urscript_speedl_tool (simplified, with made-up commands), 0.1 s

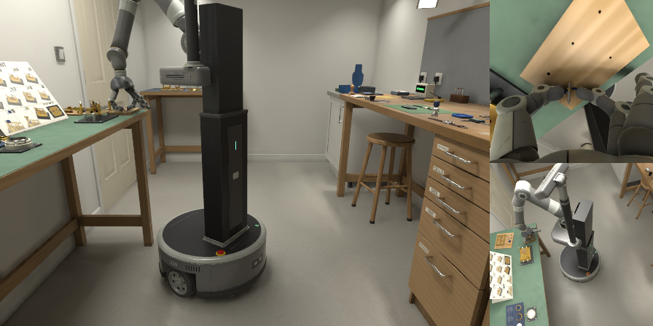R -631 227 1682, 2 100 3, 73 -3 68, 19, tips 0 -25 158, 30 115 164, 0 18 160, -30 115 165. Base. Camera 1130, 0 30 96, 100 0 0

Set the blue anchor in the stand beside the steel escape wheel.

speedl(in_tool([0.038, 0.042, -0.004, -0.01, -0.02, 0.52]), a=5)
rq_move(249)
set_thumb([0.000, 0.009, -0.009])
set_index([0.000, -0.010, 0.011])
set_middle([0.000, 0.000, 0.000])
set_ring([0.000, -0.013, 0.009])
set_base([0.000, 0.000, 0.00])
